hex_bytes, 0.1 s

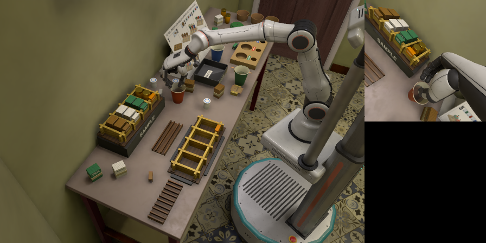R -22 1051 1191, 4 100 0, -99 4 15, 27, tips 21 43 177, 33 90 179, 9 90 178, -14 57 93, -30 56 85. Base. Camera 1188, 1 75 67, 100 -1 0

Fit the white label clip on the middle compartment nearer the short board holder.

7768E47EC8417FC7E6CDB800800800800800800800800800800800800800800800800800800
